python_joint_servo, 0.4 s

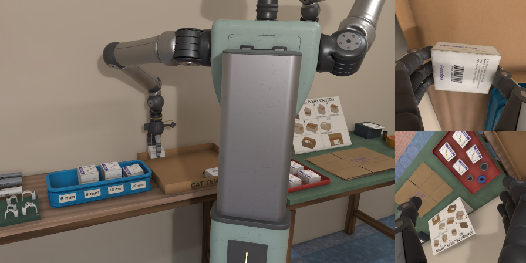R joints 139 24 -125 98 -71 41 68, 533 -156 1288, 0 0 -100, 0 100 0, 119, tips 0 -69 145, 23 67 147, 0 67 147, -23 67 147. L joints 73 71 -104 92 -58 -8 139, 446 483 885, 3 1 -100, -87 -49 -3, 79, tips 0 54 145, 23 -43 147, 0 -43 146, -23 -43 147. Torso joints 878. Base. Camera -1098 -35 1488, 93 19 -30, 21 -98 2
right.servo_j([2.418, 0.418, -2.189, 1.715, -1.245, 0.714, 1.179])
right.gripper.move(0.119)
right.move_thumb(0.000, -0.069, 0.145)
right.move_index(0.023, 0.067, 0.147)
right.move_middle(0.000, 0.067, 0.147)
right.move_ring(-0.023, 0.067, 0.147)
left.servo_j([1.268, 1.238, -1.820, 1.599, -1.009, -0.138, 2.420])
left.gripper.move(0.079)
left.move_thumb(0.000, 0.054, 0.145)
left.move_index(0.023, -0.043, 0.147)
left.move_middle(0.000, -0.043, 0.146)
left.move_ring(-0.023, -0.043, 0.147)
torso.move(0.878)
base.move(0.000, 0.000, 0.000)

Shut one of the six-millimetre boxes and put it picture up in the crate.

right.servo_j([2.317, 0.519, -2.059, 1.897, -1.125, 0.561, 1.434])
right.gripper.move(0.091)
right.move_thumb(0.000, -0.057, 0.145)
right.move_index(0.023, 0.050, 0.146)
right.move_middle(0.000, 0.050, 0.146)
right.move_ring(-0.023, 0.050, 0.146)
left.servo_j([1.381, 1.311, -1.803, 1.686, -1.124, -0.102, 1.666])
left.gripper.move(0.065)
left.move_thumb(0.000, 0.043, 0.145)
left.move_index(0.023, -0.036, 0.146)
left.move_middle(0.000, -0.036, 0.146)
left.move_ring(-0.023, -0.038, 0.147)
